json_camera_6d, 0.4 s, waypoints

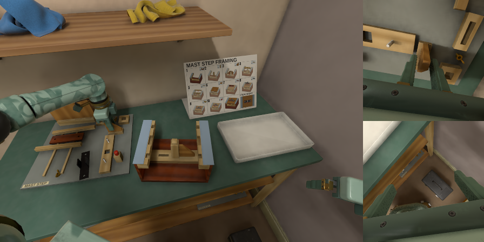R 417 193 429, 14 34 93, 94 25 -23, 110. L -312 19 712, 0 69 72, -15 -71 69, 25. Base. Head 20 46. Camera 586, 0 -69 -72
{"right": {"position": [0.417, 0.193, 0.429], "rotation": [0.310, -0.907, 0.286, 0.941, 0.248, -0.232], "gripper": 0.110}, "left": {"position": [-0.312, 0.019, 0.712], "rotation": [-0.988, 0.113, -0.105, -0.155, -0.711, 0.686], "gripper": 0.025}, "base": [0.000, 0.000, 0.000], "head": [0.348, 0.803]}

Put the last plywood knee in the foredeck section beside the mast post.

{"right": {"position": [0.417, 0.193, 0.429], "rotation": [0.310, -0.907, 0.286, 0.941, 0.248, -0.232], "gripper": 0.110}, "left": {"position": [-0.312, 0.018, 0.710], "rotation": [-0.988, 0.113, -0.106, -0.155, -0.712, 0.685], "gripper": 0.000}, "base": [0.000, 0.000, 0.000], "head": [0.347, 0.803]}
